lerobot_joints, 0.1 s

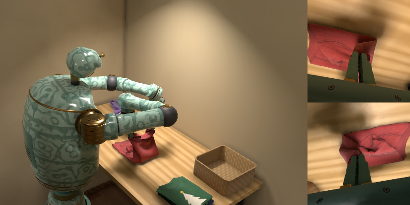R joints 101 12 -98 119 110 -100 127, 359 10 160, 15 3 -99, -19 98 0, 2. L joints 88 15 -81 85 119 -117 -62, 504 36 161, 0 0 -100, 17 -99 0, 4. Torso joints 317. Base. Camera -326 -1300 1041, 48 77 -42, 86 -50 6
{"right_j1.pos": 100.5, "right_j2.pos": 12.2, "right_j3.pos": -98.2, "right_j4.pos": 118.7, "right_j5.pos": 110.4, "right_j6.pos": -99.6, "right_j7.pos": 127.5, "right_grip.pos": 2, "left_j1.pos": 87.9, "left_j2.pos": 14.8, "left_j3.pos": -81.1, "left_j4.pos": 85.1, "left_j5.pos": 119.2, "left_j6.pos": -117.3, "left_j7.pos": -61.9, "left_grip.pos": 4, "t1.pos": 317.0, "forward.pos": 0.0, "left.pos": 0.0, "turn_left.pos": 0.0}

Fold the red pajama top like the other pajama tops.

{"right_j1.pos": 100.4, "right_j2.pos": 12.5, "right_j3.pos": -98.1, "right_j4.pos": 118.9, "right_j5.pos": 110.2, "right_j6.pos": -99.6, "right_j7.pos": 127.3, "right_grip.pos": 0, "left_j1.pos": 88.0, "left_j2.pos": 14.5, "left_j3.pos": -81.2, "left_j4.pos": 84.8, "left_j5.pos": 119.2, "left_j6.pos": -117.3, "left_j7.pos": -61.9, "left_grip.pos": 0, "t1.pos": 317.0, "forward.pos": -6.1, "left.pos": 30.1, "turn_left.pos": 0.0}
